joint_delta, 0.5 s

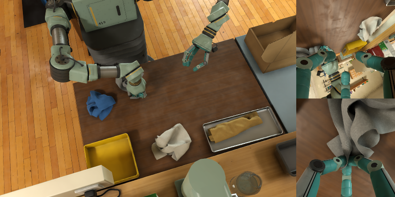R joints 100 6 -111 97 122 -82 13, 448 35 825, 0 0 -100, -14 99 0, 0, tips 0 -6 145, 6 7 146, -6 6 145. L joints 86 88 -85 122 130 -48 -112, 444 299 969, 47 -67 -58, 82 58 0, 44, tips 0 30 146, 26 -15 147, -26 -15 146. Torso joints 279. Base. Camera 1003 17 1953, -42 5 -91, 27 96 -7

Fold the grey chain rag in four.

R539504515509546480501500t500511494i496494497m504495497 L500500500500500500500501t500500500i500500500m500499500 B500500500
